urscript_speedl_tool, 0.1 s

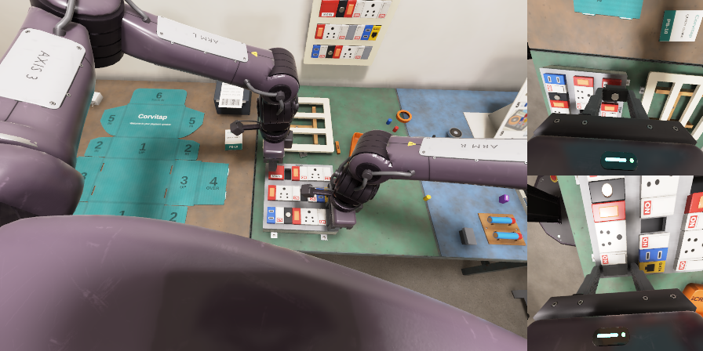R 181 653 212, 0 100 0, 4 0 100, 56. L 24 601 360, 0 100 0, 4 0 100, 44. Base. Camera 711, 0 89 46, 100 0 0

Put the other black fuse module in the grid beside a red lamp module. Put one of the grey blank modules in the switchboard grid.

speedl(in_tool([-0.001, 0.002, -0.084, 0.00, 0.00, 0.00]), a=5) # right
rq_move(126) # right
speedl(in_tool([-0.054, -0.003, 0.020, 0.00, 0.00, 0.00]), a=5) # left
rq_move(176) # left
set_base([0.000, 0.000, 0.00])
